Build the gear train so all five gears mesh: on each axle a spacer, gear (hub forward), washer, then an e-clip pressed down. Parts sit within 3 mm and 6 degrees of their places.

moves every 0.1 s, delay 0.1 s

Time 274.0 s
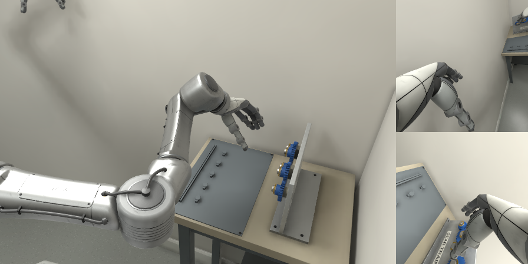C536 R531646445552582477540500592100t509492634i524611635m506606636r488608632e471619350 L363580540500600500413500450104t509510633i525388635m506387635r489387631e280589551

hold
hold
hold
hold
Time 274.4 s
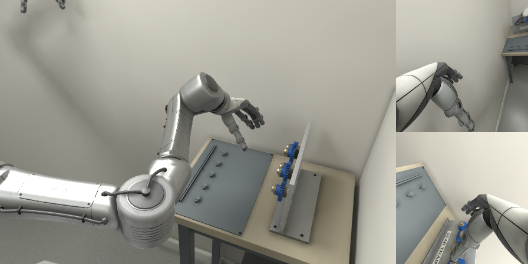C536 R531646445552582477540500592104t509490633i525613635m506612636r489613632e471619350 L363580540500600500413500450104t509510633i525388635m506387635r489387631e280589551

hold
hold
hold
hold
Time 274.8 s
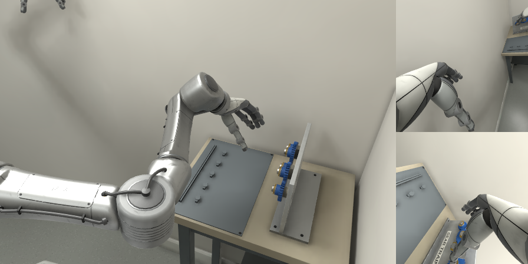C536 R531646445552582477540500592104t509490633i525613635m506612636r489613632e471619350 L363580540500600500413500450104t509510633i525388635m506387635r489387631e280589551

done
